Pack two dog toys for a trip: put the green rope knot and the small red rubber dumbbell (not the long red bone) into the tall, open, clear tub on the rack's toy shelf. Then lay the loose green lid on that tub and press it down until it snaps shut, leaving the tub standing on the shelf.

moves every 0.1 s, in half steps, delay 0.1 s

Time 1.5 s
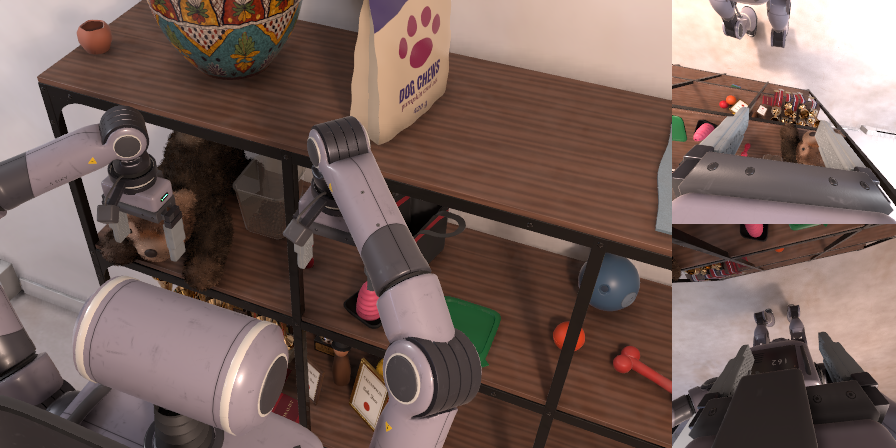C541 R502694443500600500591500458094e528668382 L428713478500600500409500542094e364681454

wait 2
L499500502501498498500
L497500503500496496500
L496500505498494493500e488502491
L495500507499492491500
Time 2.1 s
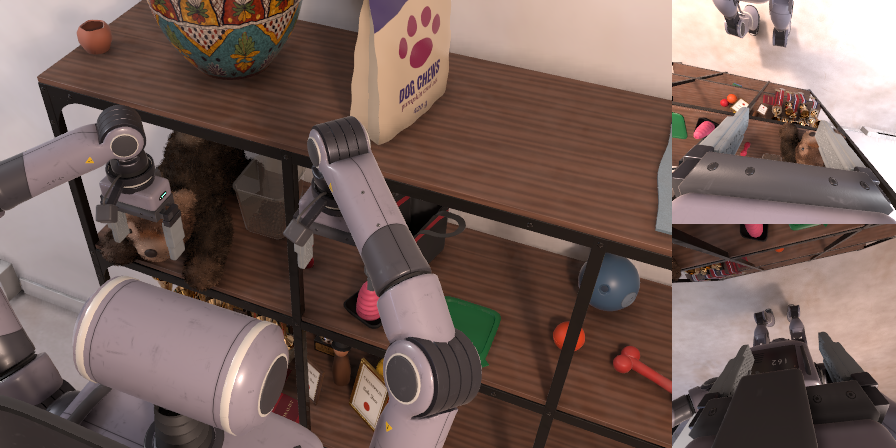C541 R502694444500600500591500458094e528668382 L428713478502600500408502540094e363682454

L493498508500490487500e480502486
L492500510499486485500e473504481
L490500511497484480500e471508481
L488498515498482478500e467512479
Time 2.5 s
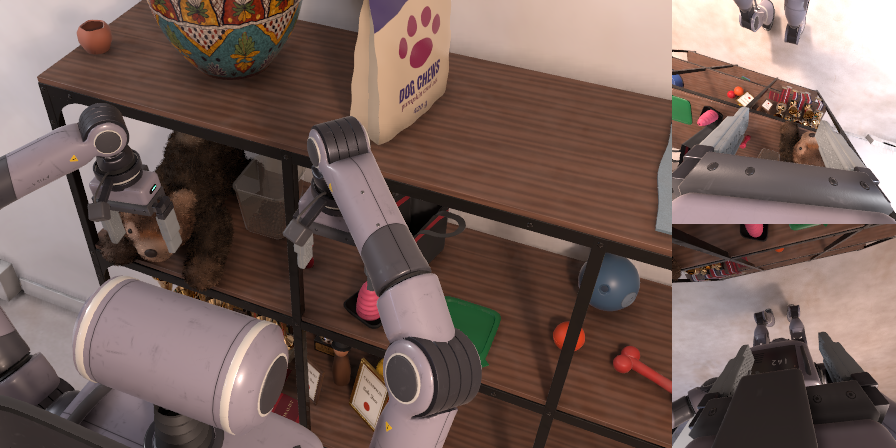C541 R502694443500600500591500458094e528668382 L426713480513599500406512531094e359682451

L487496517496482475500e465514479
L487496519496480471500e462516477
L486496520495478468500e458522476
L485494522495476466500e458526476
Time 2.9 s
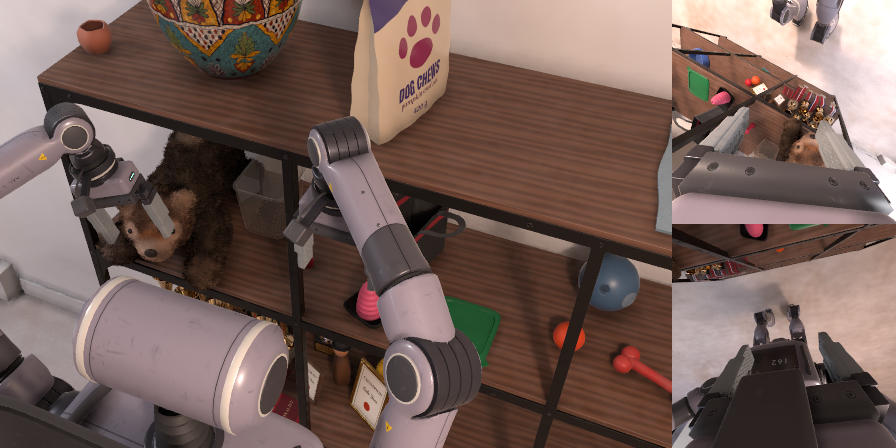C541 R502694443500600500591500458094e528668382 L424712484533594500407533516094e351685446

L486494527495474462500e455532477
L485492529492474459500e457536478
L484492530491474456500e458540480
L486492533490474453500e458544482
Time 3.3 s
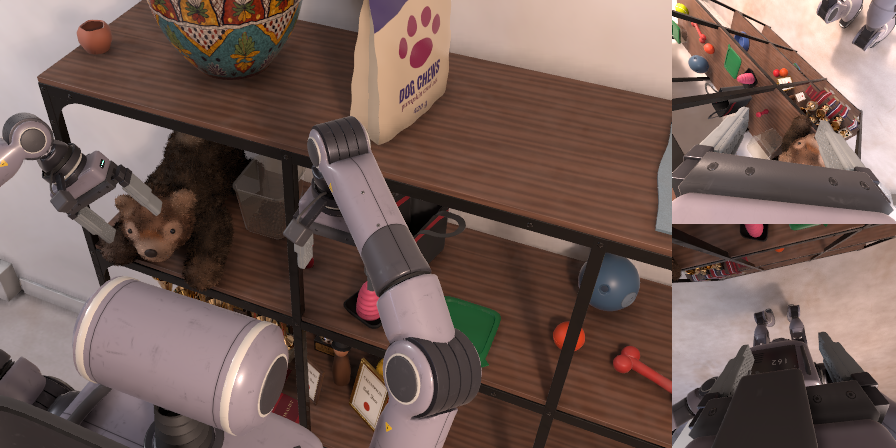C541 R502694443500600500591500458094e528668382 L420710490560580505420560496094e341692441

L487492536488474453500e461548485
L488492538486474452500e464554489
L490492539483476449500e466560494
L492492540481478448500e471560498
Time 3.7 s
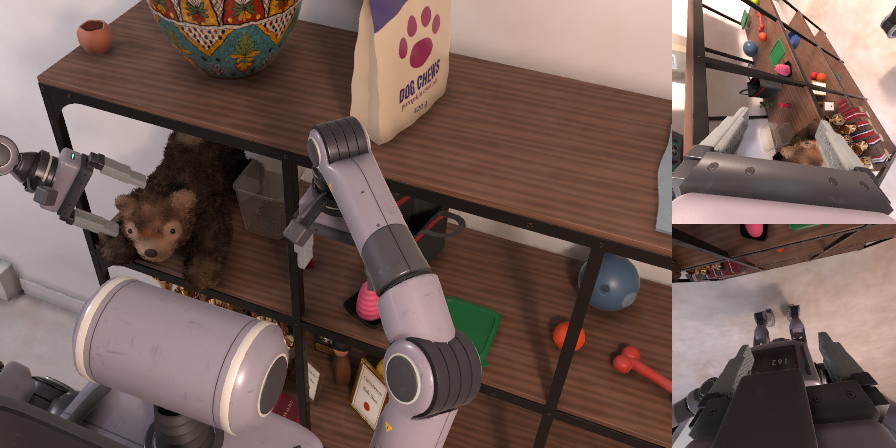C541 R502694443500600500591500458094e528668382 L417708498584553512450583475094e332703438

L495496543478478449500e475562504
L500500545478478451500e481562510
L504502546476480450500
L511506545471482451500
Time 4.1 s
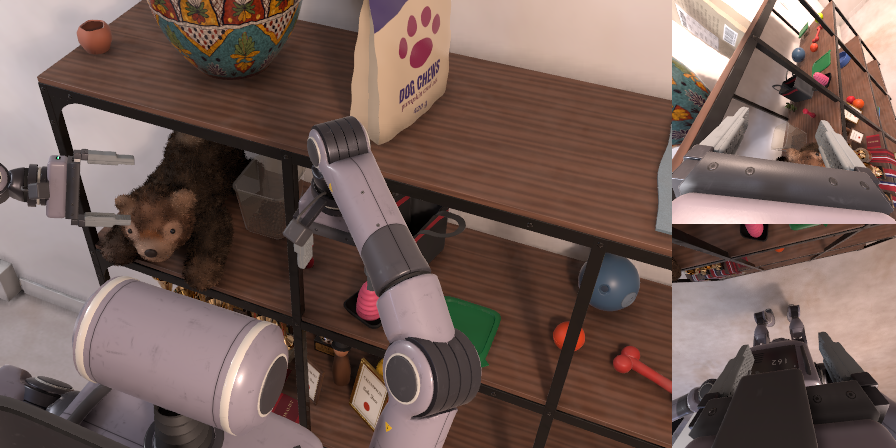C541 R502694443500600500591500458094e528668382 L416707508596520521492589455094e327717439

L518512543469486457500e498554527
L527516542468488460500e502560535
L536520541467490462500e509550540
L544526536465490468500e514538542
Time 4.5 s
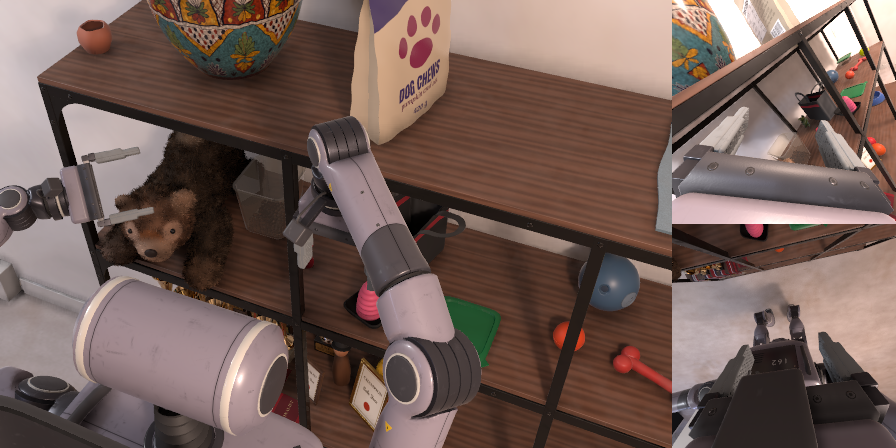C541 R502694444500600500591500458094e528668382 L421710518595494530525573436094e326730445

L553532530463492473500
L559534524464494476500e522530544
Re503496499 L565538520466496483500e526520544
Re502502501 L567542514466496489500e528510545
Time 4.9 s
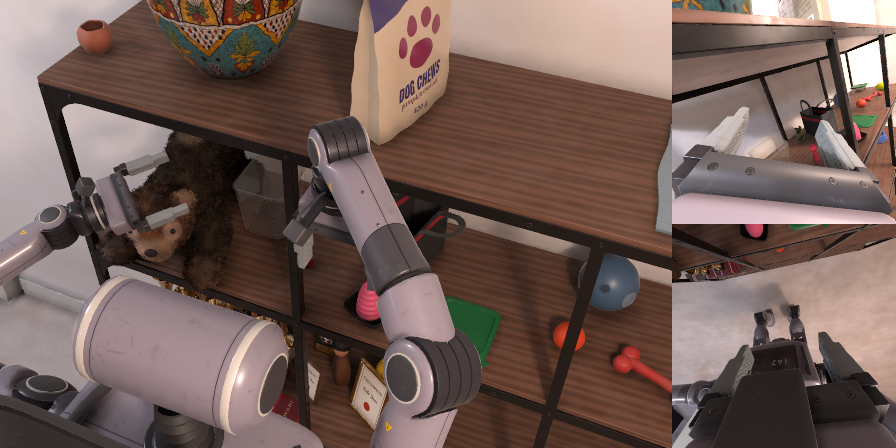C541 R502694444500600500591500458094e528668382 L433717524591484538541546421094e331738454

L574544506464496493500e531506548
L572548501467496498500e533500544
L566552495471496502500e530492539
L561552491475496505500e529488536
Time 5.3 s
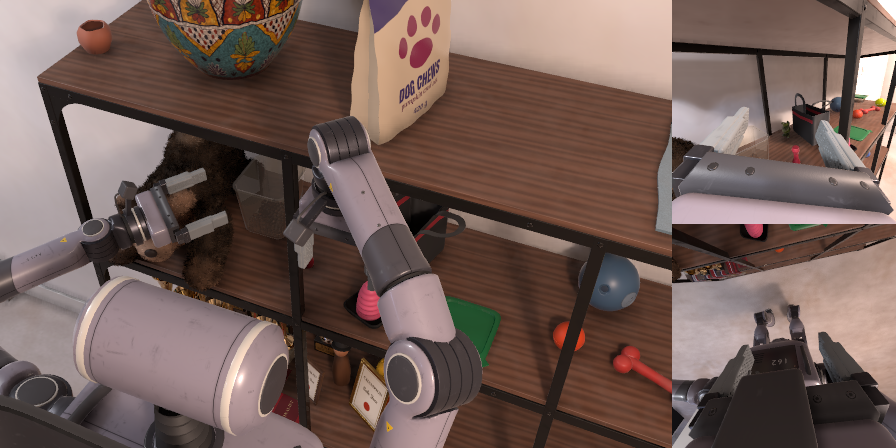C541 R502694444500600500591500458094e528668382 L449727526589490544545522413094e337740464

L555554490475496510500
L547554488478496513500
L539550487482494515500
L533550487484494515500e526476522
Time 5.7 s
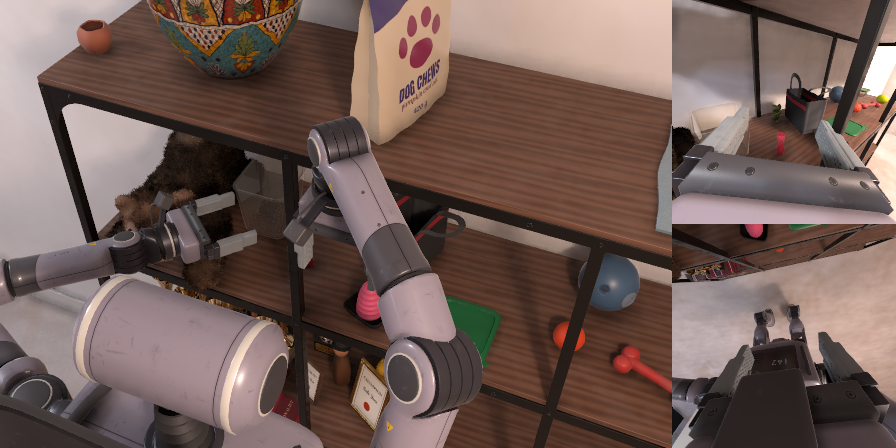C541 R502694443500600500591500458094e528668382 L461740523588508548547509412094e346735473

Re498500499 L524548488487494517500e525470518
L516544491490492515500e520472514
L511540493490492515500e521474512
L507534494493494514500e522474510
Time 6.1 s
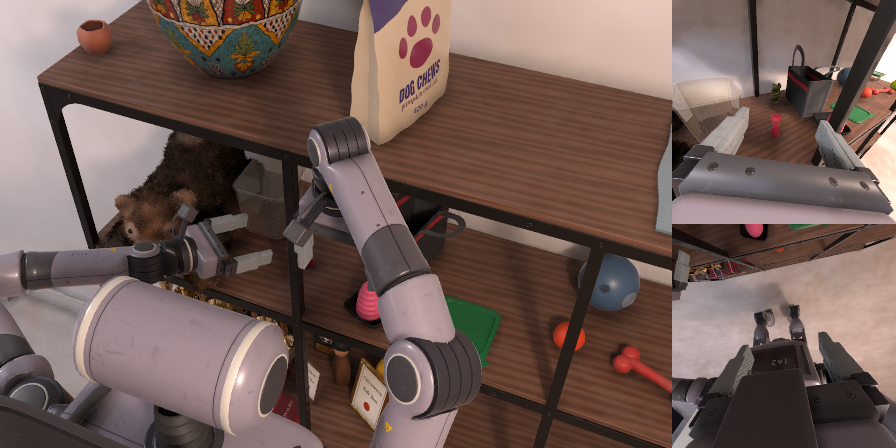C541 R502694444500600500591500458094e528668382 L466750521583522551551507414094e351729476

L502532494495494513500e514480507
L499528497496494511500e511484506
L499522497496494511500e513482505
L498516499497494509500e509484503
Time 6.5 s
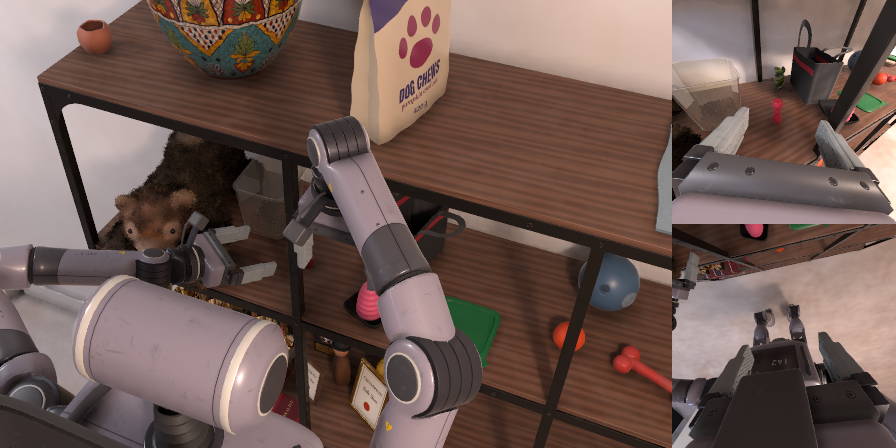C541 R502694444500600500591500458094e528668382 L466756520579530554554509416094e353726477

L498512499498496506500e506490502
hold
hold
L517510517493498508495
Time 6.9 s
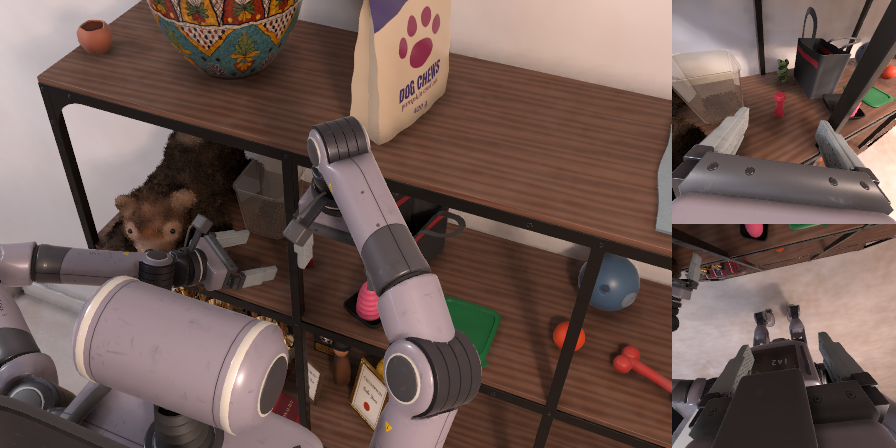C541 R502694444500600500591500458094e528668382 L465758520576534555555510417094e354724478

L537520533484496515500
L552526545478494520500
L554528550475492523500e603434521
L554526550475492523495e607450516
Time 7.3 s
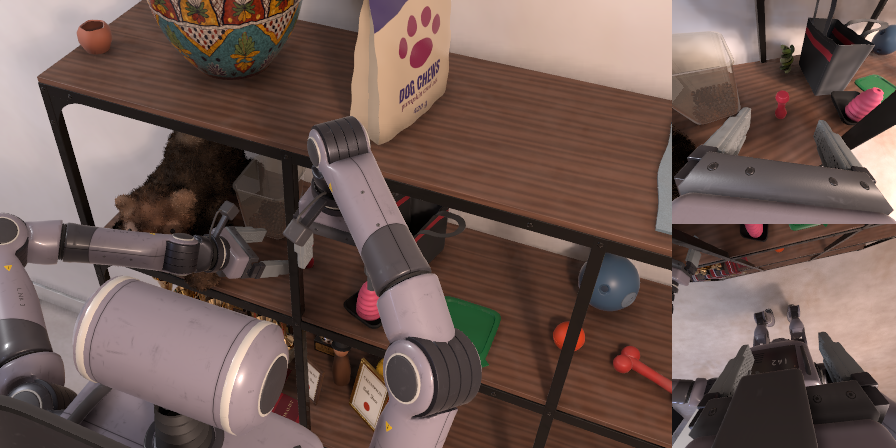C541 R502694444500600500591500458094e528668382 L476763529568553551558504419089e373712483

L551524547477492521500e597480515
L546526538484496515495e575512517
L538528529488498508500e551532519
L528528521495498502495e537532516
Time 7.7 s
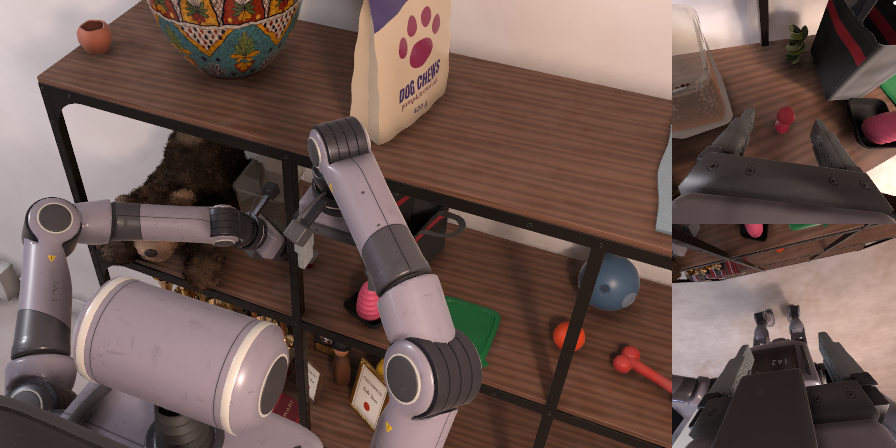C541 R503694443500600500591500458094e528668382 L485768537560566546560501420079e387710486

L522524517
L512514509500500500495
hold
L500500500500500500495
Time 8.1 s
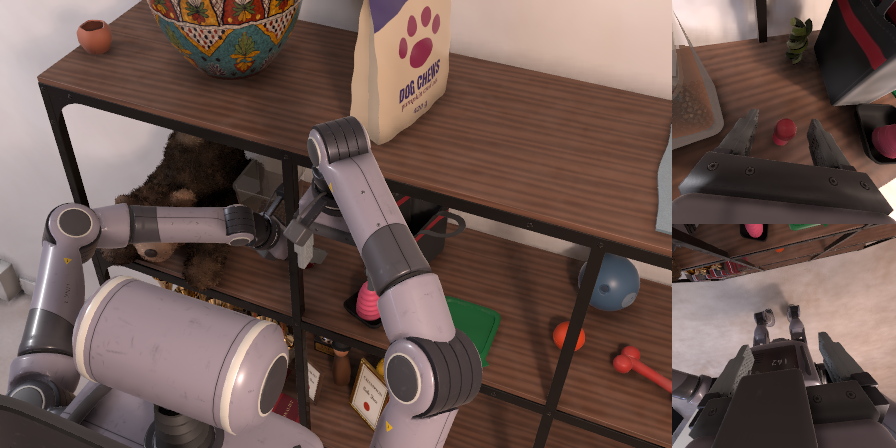C541 R503694444500600500591500458094e528668382 L489773540559567545560500420069e394716488

hold
L500500500500500500495
hold
L500500500500500500495
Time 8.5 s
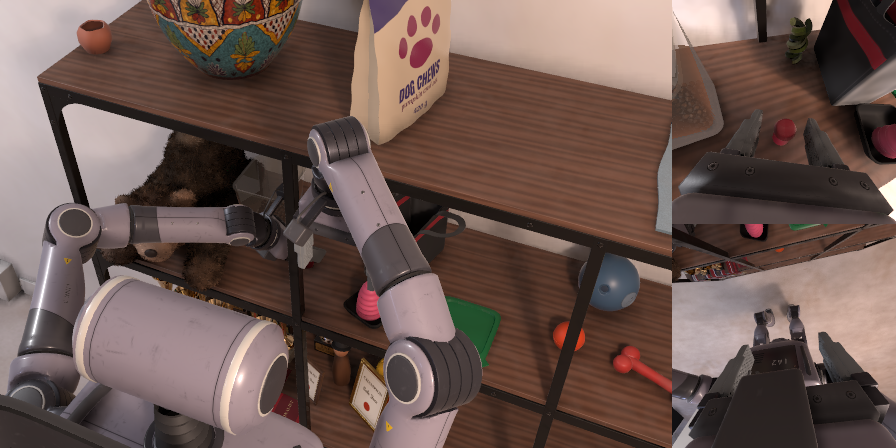C541 R502694443500600500591500458094e528668382 L489772540559567545560500420059e394716488

hold
L500500500500500500495
hold
L500500500500500500495
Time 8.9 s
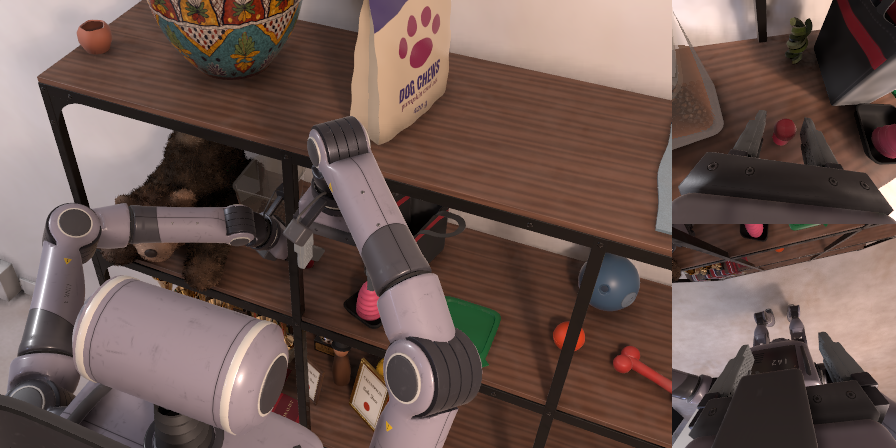C541 R502694443500600500591500458094e528668382 L489772540559567545560500420049e394716488

hold
L499500502500500500495
hold
L500500500500500500495
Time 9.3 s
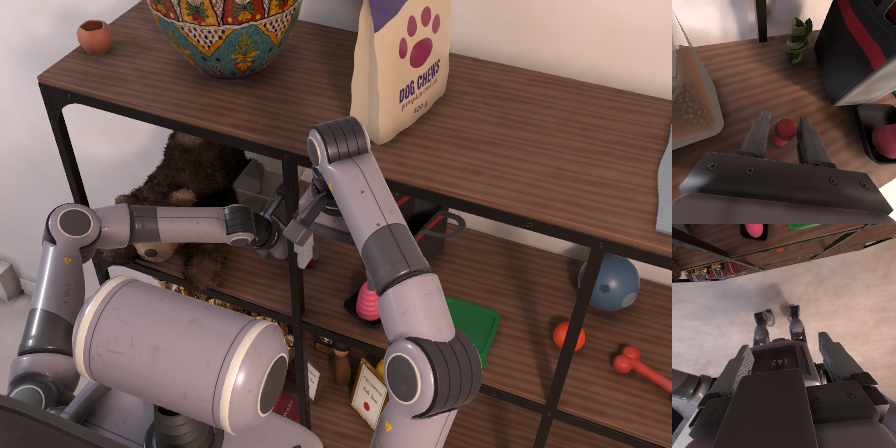C541 R502694443500600500591500458094e528668382 L489772541559567545560500420039e394716488

hold
L500500500500500500495
hold
L500500500500500500495
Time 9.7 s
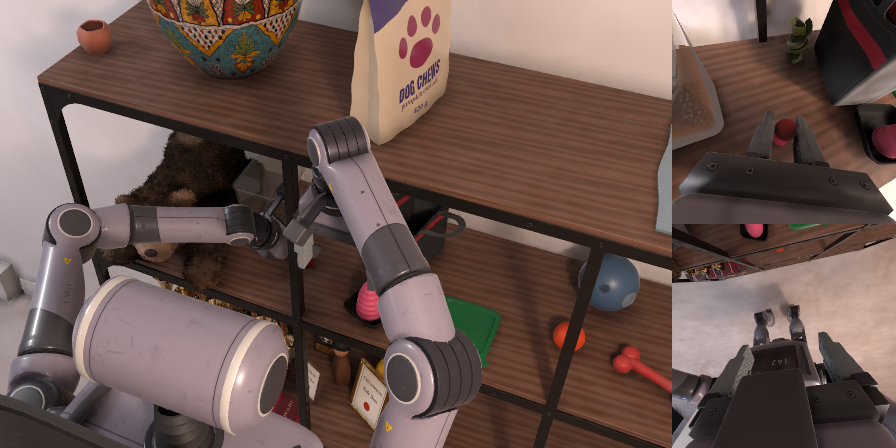C541 R502694443500600500591500458094e528668382 L489772541559567545560500420029e394716488

hold
L500500500500500500495
hold
L500500500500500500495
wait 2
L499468502500498500500
L497436507501496498500
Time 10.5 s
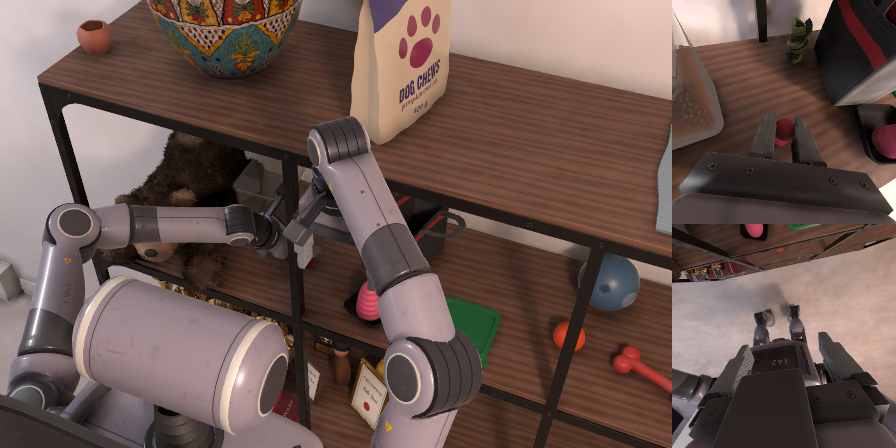C541 R502694444500600500591500458094e528668382 L489772540559568545561500420025e394716488

L496414516503492497500
L495412526503488497500e503466486
L494420532503486497500
L493434531504486495500
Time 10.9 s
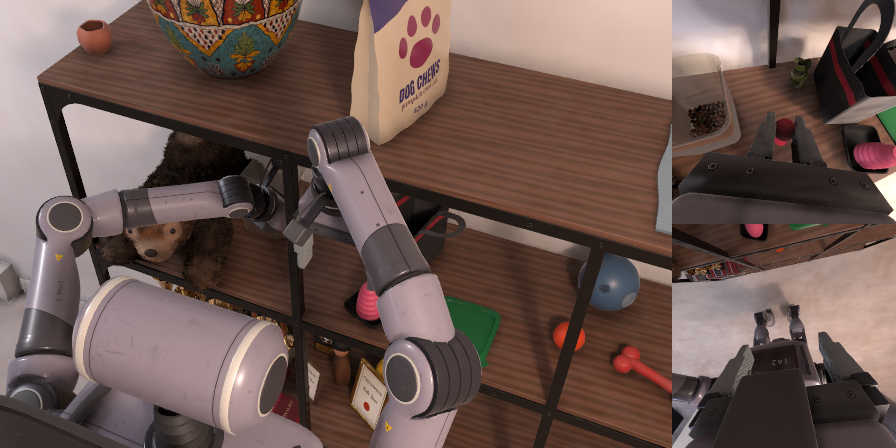C541 R503694443500600500591500458094e528668382 L488751546556565551567500426025e393708485

L495462519503490497500
L499486508503496499500
hold
hold
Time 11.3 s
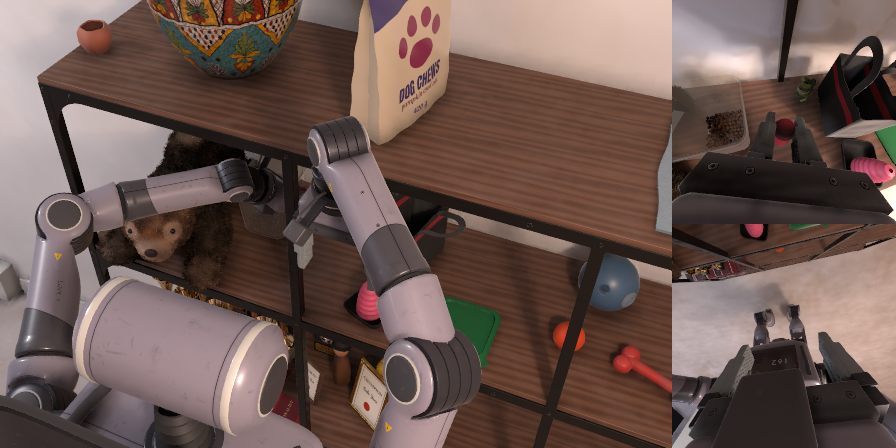C541 R502694443500600500591500458094e528668382 L487746548555563555570500429025e394707485

L492480521503492497500
L483458545507484494500
L471454566509478493500
L458464578509474493500e510494497
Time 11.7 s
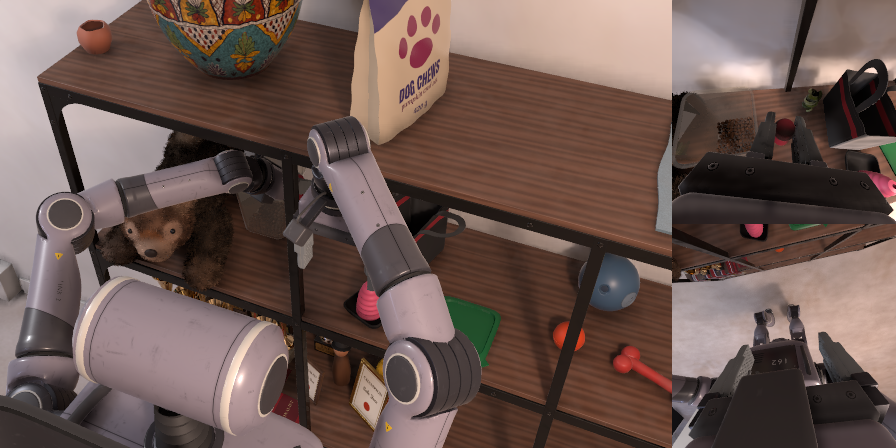C541 R502694443500600500591500458094e528668382 L485740555552560561576500435025e395706484

L448484577503474499500
L445500569494474504500
L450516554484476509500
L461526537476480512500
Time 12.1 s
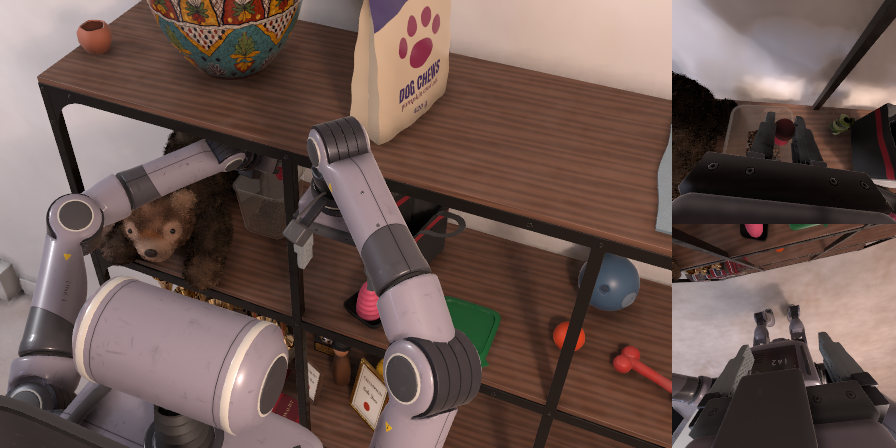C541 R502694443500600500591500458094e528668382 L473738571539561569587500451025e398708485

L470550523474486514500
L477570515476488512500
L484580509484492509500
L492576505490496505500
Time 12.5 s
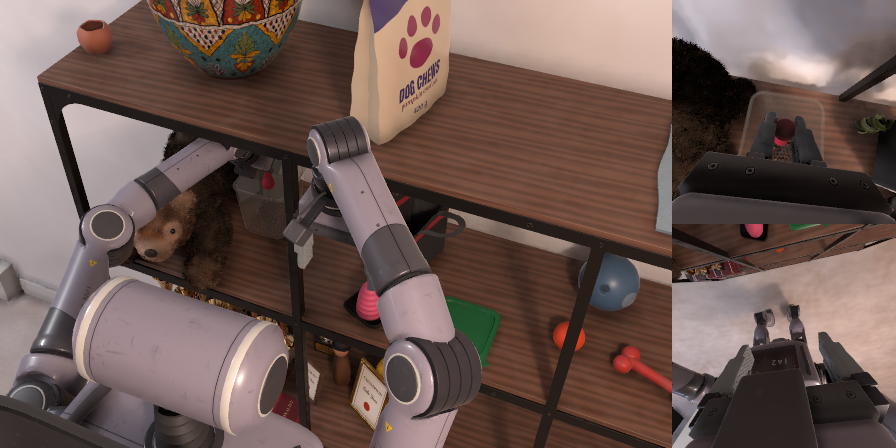C541 R502694444500600500591500458094e528668382 L467751576526576560592500461025e408715486

L495558502e502520505
L500538500
L498518499
L499506497500500500512
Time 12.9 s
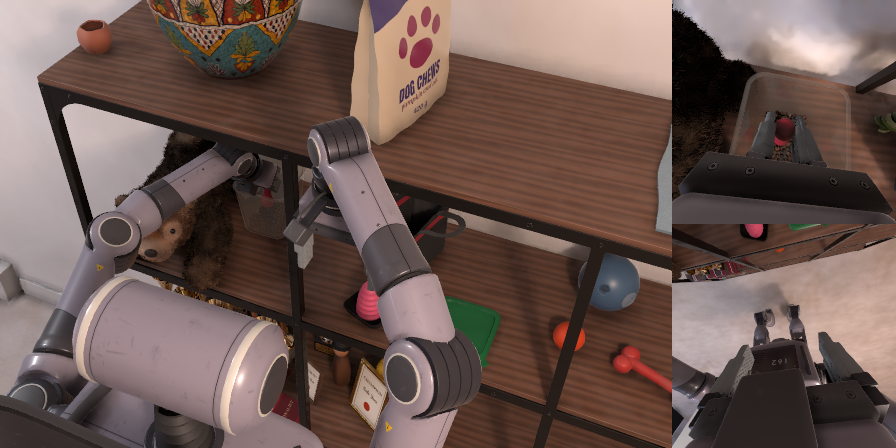C541 R502694444500600500591500458094e528668382 L466762577524578557592500461025e410720488

hold
L500498500
hold
hold
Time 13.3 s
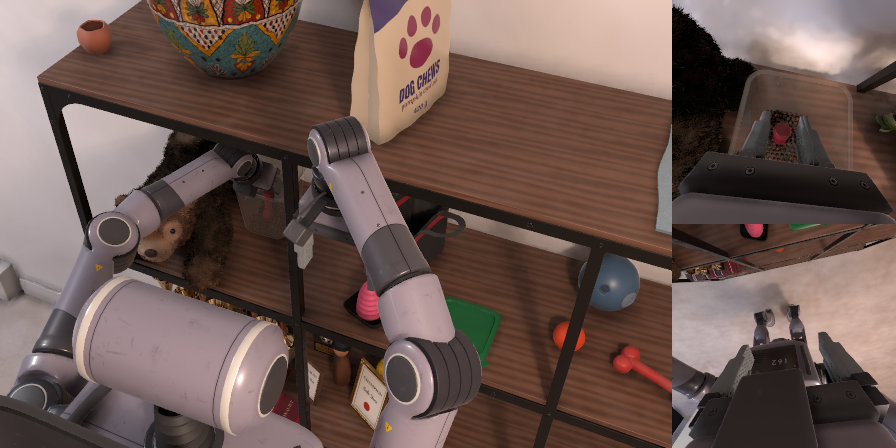C541 R502694443500600500591500458094e528668382 L466762576524578558592500462037e409720488

hold
hold
hold
hold
